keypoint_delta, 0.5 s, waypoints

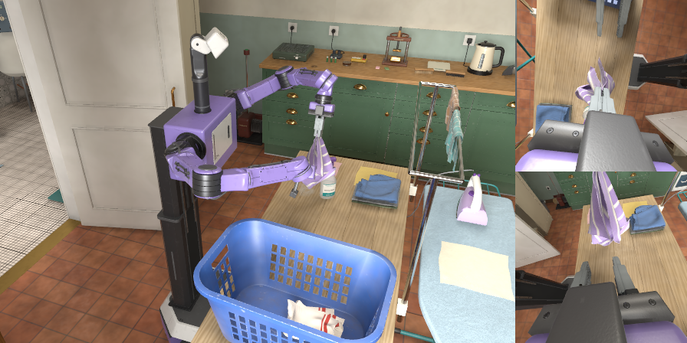R 178 887 1413, 20 57 79, 97 0 -25, 42. L 238 789 1556, -13 94 -32, -92 0 38, 3. Base. Camera 2032, 0 53 85, 100 1 0

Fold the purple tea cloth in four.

R516489496489501499483501509 L509499496482500516485500502 B500500500
